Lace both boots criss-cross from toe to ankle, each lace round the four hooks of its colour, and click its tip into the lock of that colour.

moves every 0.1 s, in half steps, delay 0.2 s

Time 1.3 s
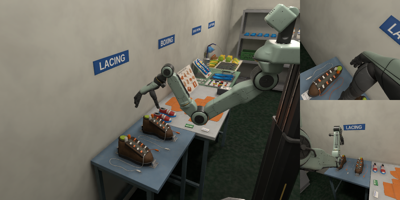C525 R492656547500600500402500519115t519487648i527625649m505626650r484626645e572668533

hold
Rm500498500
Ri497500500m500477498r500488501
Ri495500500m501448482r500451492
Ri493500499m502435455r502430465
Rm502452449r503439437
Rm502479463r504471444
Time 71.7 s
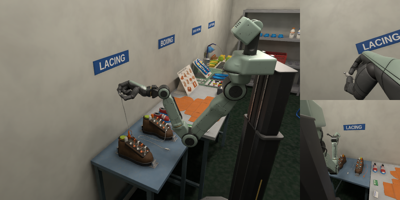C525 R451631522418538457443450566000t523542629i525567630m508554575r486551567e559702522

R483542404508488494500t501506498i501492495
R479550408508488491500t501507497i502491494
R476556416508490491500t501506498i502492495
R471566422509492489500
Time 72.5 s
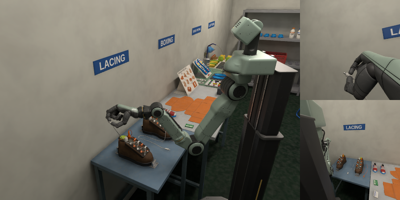C525 R440656484430555454428451550000t523542630i525567630m508554575r486551567e562704507

R433578474513502487500t501511495i501488492
R425574490512504489500t502512494i501487491
R420568507512506489500t502514494i502485490
R415560521513506490500
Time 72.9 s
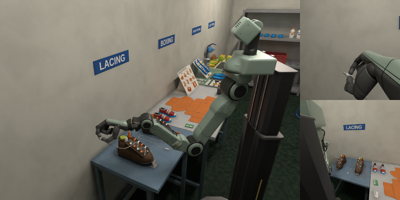C525 R426674478436565460424454546000t523543629i525567631m508554576r486551567e557701504

R412554532513508490500
R411546543512510489500t501513494
R411536549510510490500
R417520561513510490500
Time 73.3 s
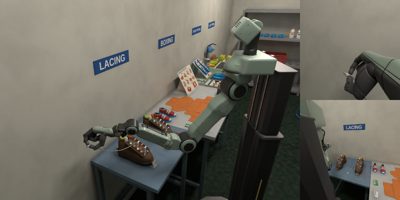C525 R407688484440574470423456546000t523543629i526567631m508554576r486551567e545692504

R426506566516510490500
R456498547
R486496520503504500500
hold
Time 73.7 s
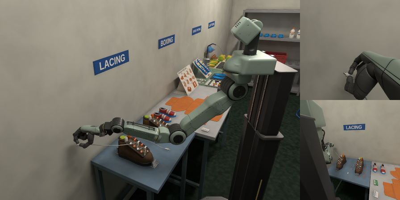C525 R392691496444580479422458546000t523543629i526567631m508554576r486551567e533681506

Rt501509496i501488491m500500499
Rt500504498i500492494
hold
Rt501505498
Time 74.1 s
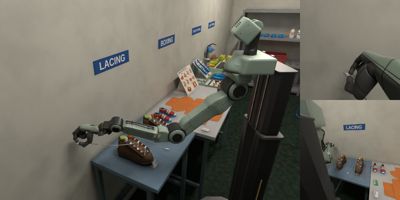C525 R392691497444580480423457547000t523543629i525567631m508554575r486551567e533681506

R502500501
hold
hold
hold
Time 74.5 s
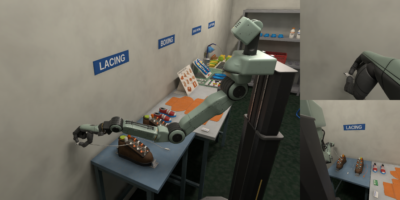C525 R392691497444580480423457547000t523542629i525566630m508554575r486551567e533681506

hold
R508462528508506499500
R519424552517512498500t500510496i502490493m500500501r500500501
R535410555517514498500t501515493i503485490
R548412549514516499500t502519490i504482487
R553416549514516499500t503522488i505479484
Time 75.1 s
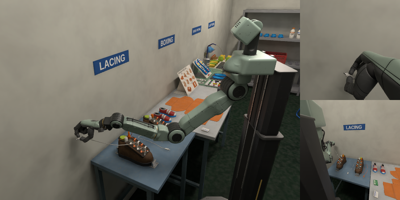C525 R395680504443582490425454548000t523542629i525566630m508554576r486551568e533681507

R556422551514516499500t503524487i505477482r500500499
R561432558514516499500t504526484i506475479
R567438563514516496500t504527483i507473478
R572444564512516495500
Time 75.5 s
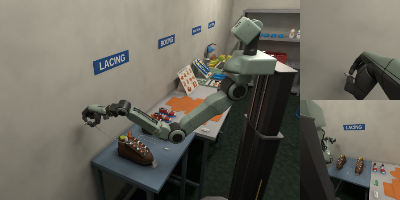C525 R408662516443582505431449551000t523543629i525567631m508554576r486551568e534682508

R574448561512516495500
R580456560512518495500
R584464558512518495500
R585472564514518493500
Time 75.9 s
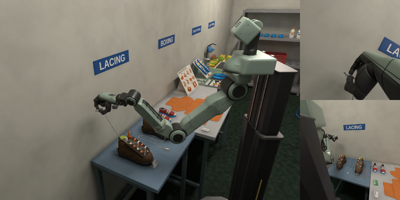C525 R424650530446582518436446554000t523544629i525567631m508554576r486551567e535684510

R580482570515518491500
R565496582514516489500
R548510593518516484500
R523522599521514481500t503525486i507474478m500500499
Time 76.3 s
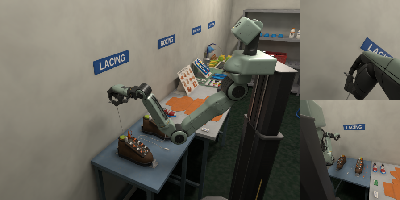C525 R442645544453582533441443557000t523544629i525567631m508554576r486551567e539687514

R503534601523510478500
R489542599525508476500t503526484i507473476
R481550593526506475500
R477560585526502472500
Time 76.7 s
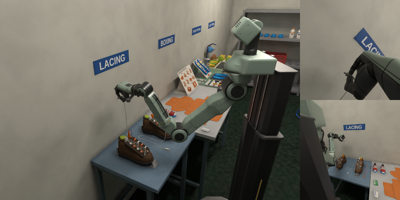C525 R447651567469581549437444553000t523544629i525567631m508554575r486551567e540688522

R478572575526498472500
R483586559524496471500
R489598542521496468500
R495600519521494468500
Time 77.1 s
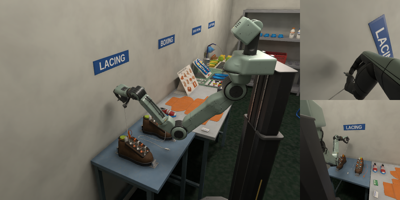C525 R443665586487576564425450544000t523544629i525567631m508554575r486551567e542690527

R501598496520492470500
R503584461521488471500
R504564431523486472500t502523488i506475479r500501499
R508542408525486476500t501519491i505478483m500501498r500501498
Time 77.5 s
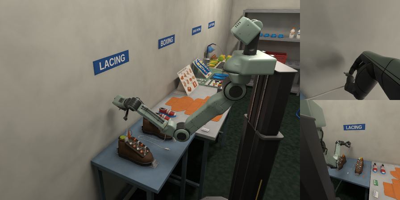C525 R443686589502566575413464534000t523544629i525567631m508554575r486551567e548695524

R512528396526486477500t501514494i504481486r500501498
R521522396528486479500t501515493i504481485m500500499r500500499
R529520402529488480500t502518491i505479483m500500501r500500501
R532526410529488480500t502521489i505477481m500499502
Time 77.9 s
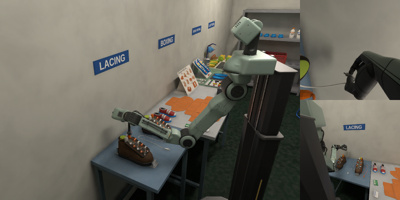C525 R445694569503550587404477517000t523544629i525567631m508555573r486552565e555701514

R533538419531488478500t503524487i506475478
R530554442529488477500t503526485i507473476
R523562469526490477500
R513542490516496487500t503525486i507474477
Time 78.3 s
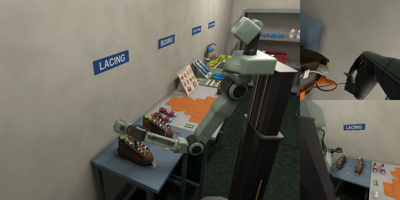C525 R452700550501528596401490503000t523544629i525567631m508554575r486552566e566706507

Rt503521489i506476480m500501499r500500499
Rt502516492i505479483
R500498500498500499500t501512495i504483487
Rt500510496i503484488
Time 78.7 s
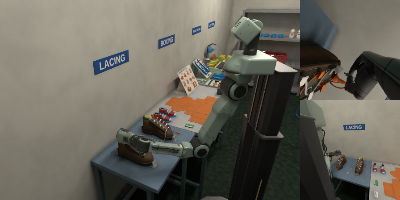C525 R454707547499519598400498500000t523544629i525567631m508555575r486552566e569707507

Rm500499501r500500501
hold
hold
hold
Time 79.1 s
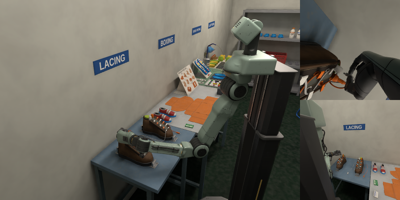C525 R454707547499519598400499500000t522543629i527566631m508554575r486552566e569707507

R501500498
hold
hold
Rt502512495
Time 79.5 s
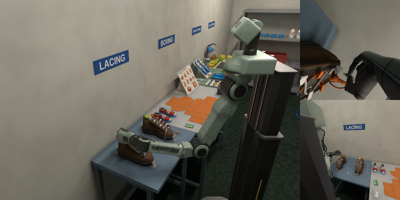C525 R455707547499519598400499500000t522543629i527566631m508554575r486552567e569707507

hold
hold
hold
R500502500502500507500
R501502498504500514500
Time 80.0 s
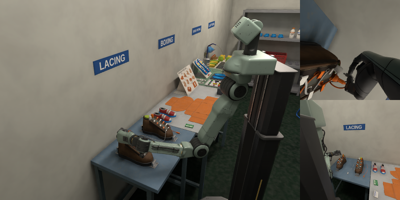C525 R455707547499519598400499500000t522543629i527566631m508554575r486552567e569707507

R503504500503500515500
R503504500503500515500
R501504498503502515500
R501504498503502515500
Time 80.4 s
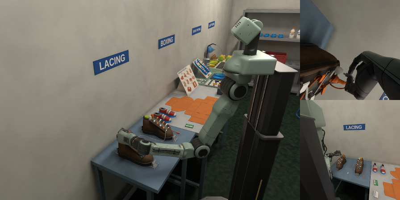C525 R455707547498517599401488500000t522543629i527566631m508554575r486552567e571708507

R500506500502500510500t503513494i501484487
R500510500t503512495i501485488
R500508500i501485489
R500510500t503513495i503484488
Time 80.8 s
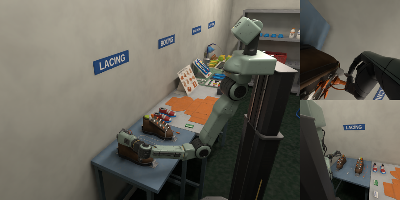C525 R455708547497515599402480500000t522543629i526566630m508554575r486552567e572709507

R499514502t504517493i504482486r500499501
R499516502t504520491i504480484
R499518502500500500500t505522489i506478482
R499520502500500503500t506525487i506475479
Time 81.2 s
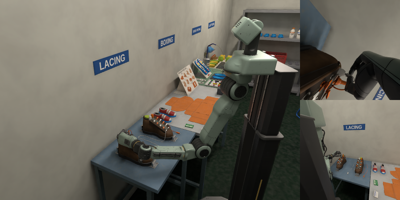C525 R455710547497515599402480500000t521543629i525567631m508554575r486552567e572709507

R499522502500500503500t508527484i507473476
R499524502500500503500t508527485
R497528503499500502500t507528481i506474480
R497530503499500502500
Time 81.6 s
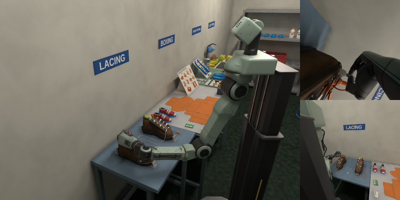C525 R455710546496514599403476500000t519544628i525567631m508554575r486551568e572709507

R497526503
R500516500
R500506500499500494500
R500494500500500490500
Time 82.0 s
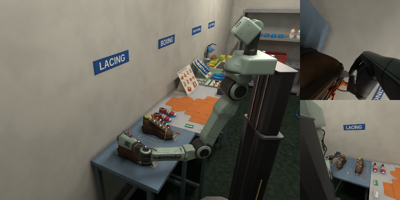C525 R455713547496515599403475500000t517545628i525567632m508554575r486551568e572709507

hold
R500494500
hold
R500496500
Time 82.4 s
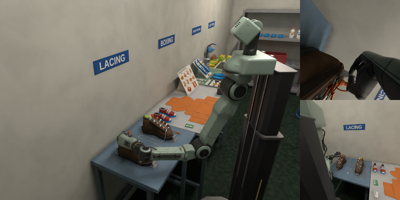C525 R455712547497515599402480500000t518545628i525567632m508554575r486551568e572709507

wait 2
R500498500
R500500500t506521487i504479485
Rt502507497i501492496
Rt500499500i500499500
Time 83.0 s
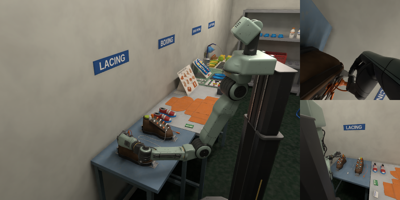C525 R455712547497515599402480500000t519545628i525567632m508554575r486551568e572709507

Ri500501500
Rt500499500
Ri500501500
Rt501497500i500503500
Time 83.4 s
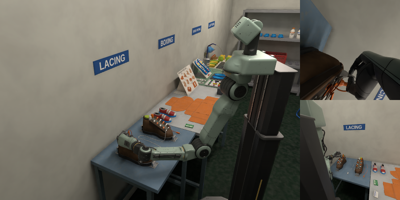C525 R455712547497515599402479500000t518543628i525569632m508554575r486551568e572709507

R500502503t502493500i499508499m500499504r500499503
Rt503490500i498510498m500498508r500498507
Rt503495500i499506499m500498509r501497508
Rt502499500i499501500m500499508r501498508
Rm500501506
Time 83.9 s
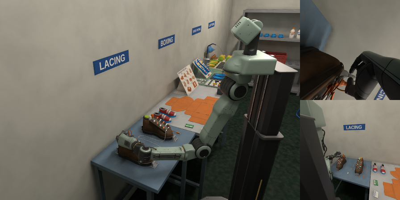C525 R455712547497515599402479500010t520536628i524577630m508552581r486550572e572709507

Rm500501504r500500503
Ri500499500m500501503r500500502
hold
hold
